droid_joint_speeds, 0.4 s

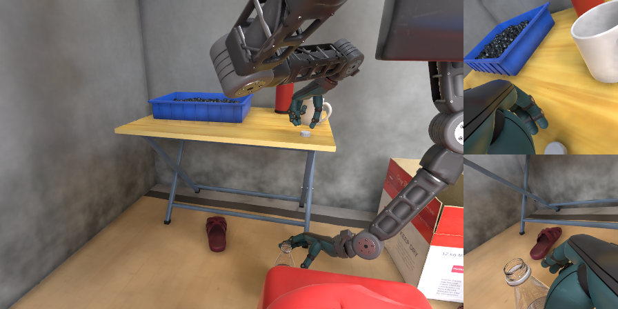R joints -24 1 -22 53 24 36 43, 242 -76 163, 50 64 -59, 79 -61 2, 96, tips 15 -12 123, 21 106 124, 4 106 125, -13 107 122. L joints 58 -16 -96 92 23 -100 95, 307 -246 540, 0 1 -100, -99 16 0, 36, tips 15 -23 124, 24 -74 125, 7 -75 125, -10 -40 65. Torso joints 13. Base. Camera -10 561 740, 56 -75 -34, -80 -60 0

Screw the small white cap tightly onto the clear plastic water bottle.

[0.31, -0.10, -0.07, -0.57, -0.04, 0.24, 0.13, 0.00, 0.000, 0.000, 0.000, 0.000, 0.000, 0.000, 0.000, 0.000, 0.000, 0.000, 0.000, 0.000, -0.16, 0.01, 0.02, -0.06, -0.17, 0.02, -0.09, 0.52, 0.000, 0.000, 0.000, 0.000, 0.000, 0.000, 0.000, 0.000, 0.000, 0.000, 0.000, 0.000, -0.002, 0.000, 0.000, 0.000]
